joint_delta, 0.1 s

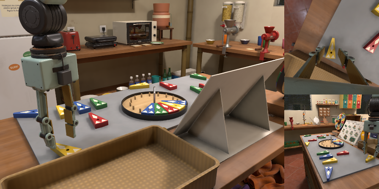R joints -35 49 106 0 24 13, 655 429 79, 0 0 -100, 38 -93 0, 62. Torso joints 249. Base. Camera 6 592 431, 76 -55 -34, -59 -81 -1

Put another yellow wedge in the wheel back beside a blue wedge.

R501509500500490500500 B500500500
